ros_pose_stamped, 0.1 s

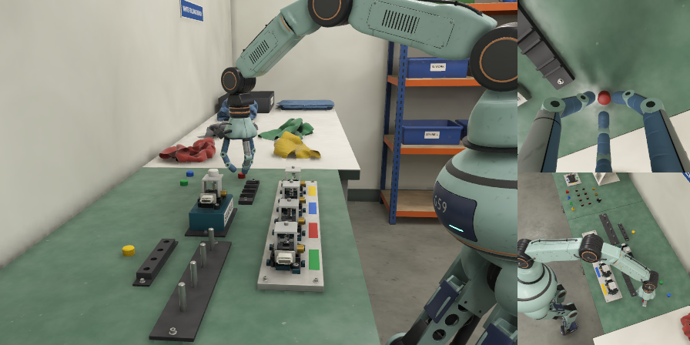R 444 -453 29, 0 1 -100, 27 -96 -1, 30, tips 0 -23 147, 20 11 146, -20 12 146. Base. Camera 576 793 364, -14 -95 -27, -99 15 -2
pose: {position: {x: 0.4444, y: -0.4531, z: 0.0288}, orientation: {x: -0.991, y: -0.135, z: 0.001, w: 0.004}}
gripper: {position: 0.0297}
thumb: {thumb_x: 0.0000, thumb_y: -0.0228, thumb_z: 0.1466}
index: {index_x: 0.0196, index_y: 0.0114, index_z: 0.1463}
middle: {middle_x: -0.0199, middle_y: 0.0116, middle_z: 0.1464}
base: {forward: 0.0000, left: 0.0000, turn_left: 0.000}

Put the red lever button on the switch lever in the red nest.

pose: {position: {x: 0.4444, y: -0.4532, z: 0.0178}, orientation: {x: -0.991, y: -0.135, z: 0.001, w: 0.003}}
thumb: {thumb_x: 0.0000, thumb_y: -0.0229, thumb_z: 0.1466}
index: {index_x: 0.0196, index_y: 0.0115, index_z: 0.1463}
middle: {middle_x: -0.0201, middle_y: 0.0116, middle_z: 0.1464}
